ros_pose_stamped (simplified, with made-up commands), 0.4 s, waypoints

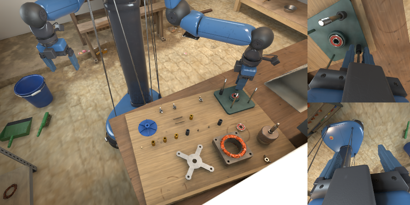R 216 -244 159, 0 0 -100, 0 -100 0, 94. L 286 511 56, 0 0 -100, -95 31 0, 23. Base. Camera 812 155 635, -62 -3 -79, 3 100 -6
right_pose: {position: {x: 0.2156, y: -0.2445, z: 0.1586}, orientation: {x: -1.000, y: 0.000, z: 0.000, w: 0.001}}
right_gripper: {position: 0.0940}
left_pose: {position: {x: 0.2858, y: 0.5108, z: 0.0562}, orientation: {x: -0.588, y: 0.809, z: 0.000, w: 0.002}}
left_gripper: {position: 0.0233}
base: {forward: 0.0000, left: 0.0000, turn_left: 0.000}

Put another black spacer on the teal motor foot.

right_pose: {position: {x: 0.2156, y: -0.2447, z: 0.1585}, orientation: {x: -1.000, y: 0.000, z: -0.001, w: 0.001}}
left_pose: {position: {x: 0.2945, y: 0.5034, z: 0.1368}, orientation: {x: -0.588, y: 0.809, z: 0.000, w: 0.002}}
base: {forward: -0.0002, left: 0.0000, turn_left: 0.000}
